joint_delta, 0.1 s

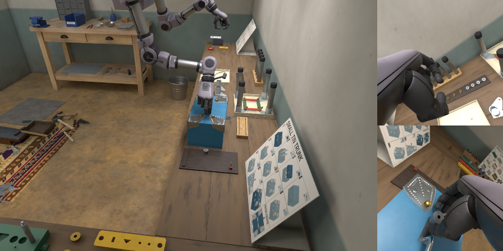R joints 8 -3 76 -39 -86 95, 436 -353 976, -1 2 -100, -1 -100 -2, 29, tips 15 24 125, 22 69 125, 5 69 125, -11 40 66, -27 38 59. L joints 0 27 127 18 -86 20, 461 359 1203, 5 0 -100, -100 -8 -5, 7, tips 15 -31 108, 22 -62 109, 5 -43 74, -11 -40 66, -27 -38 59. Torso joints 716. Base. Camera 493 -1489 1623, -12 83 -55, 99 14 0

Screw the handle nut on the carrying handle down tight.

R425516588527646281499t500500500i500500500m500499500r500500499l500500500 L500498500498500499501t500499500i500500500m500500500r500500499l500500500
